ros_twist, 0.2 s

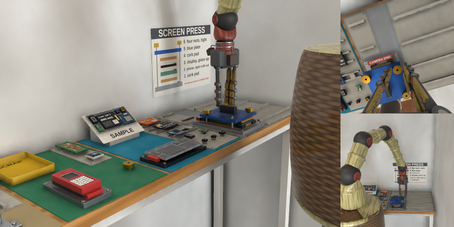R 566 -302 68, 0 0 -100, -33 -94 0, 35. Base. Camera -94 852 366, 60 -76 -25, -79 -61 -2

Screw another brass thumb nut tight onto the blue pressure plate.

twist: {linear: {x: 0.001, y: 0.002, z: 0.000}, angular: {x: 0.01, y: 0.00, z: 2.00}}
gripper: {position: 0.035}
cmd_vel: {linear: {x: 0.000, y: 0.000}, angular: {z: 0.00}}
